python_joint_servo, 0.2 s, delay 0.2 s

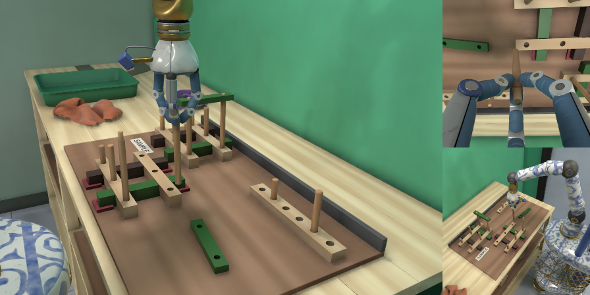R joints -6 16 17 98 -6 66 -34, 470 150 212, 0 -1 -100, 52 85 0, 6, tips 0 -10 145, 11 6 146, -10 5 146. Torso joints 488. Base. Camera 195 -541 472, 44 81 -40, 88 -47 2
arm.servo_j([-0.109, 0.283, 0.296, 1.719, -0.097, 1.152, -0.591])
arm.gripper.move(0.006)
arm.move_thumb(0.000, -0.010, 0.145)
arm.move_index(0.011, 0.006, 0.146)
arm.move_middle(-0.010, 0.005, 0.146)
torso.move(0.488)
base.move(0.000, 0.000, 0.000)

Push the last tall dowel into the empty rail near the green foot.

arm.servo_j([-0.148, 0.308, 0.317, 1.740, -0.100, 1.107, -0.556])
arm.gripper.move(0.024)
arm.move_thumb(0.000, 0.013, 0.130)
arm.move_index(-0.020, -0.011, 0.120)
arm.move_middle(0.020, -0.012, 0.121)
base.move(0.000, 0.000, 0.001)
